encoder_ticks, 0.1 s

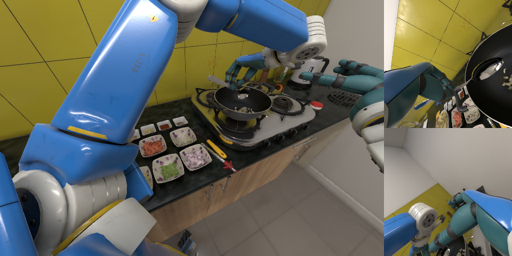R joints 53 39 -26 138 9 -78 139, 541 -21 1294, 55 83 3, 83 -55 6, 96, tips 15 -12 123, 21 106 124, 4 106 125. L joints 128 36 -121 76 100 -109 105, 596 196 1180, -23 33 -92, -37 -90 -24, 0, tips 15 -42 124, 22 -52 124, 5 -56 124. Torso joints 602. Base. Head 35 42. Camera 123 46 1399, 61 43 -67, 57 -82 0
2646,2493,1749,3615,2154,1161,3629,96,15,-12,123,21,106,124,4,106,125,3509,2462,666,2910,3190,812,3242,0,15,-42,124,22,-52,124,5,-56,124,602,0,0,2048,2446,2525

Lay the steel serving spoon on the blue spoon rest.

2646,2493,1749,3615,2154,1161,3629,96,15,-12,123,21,106,124,4,106,125,3555,2570,702,2977,3219,835,3273,0,22,-71,108,19,-30,112,5,-47,120,602,0,0,2048,2444,2526
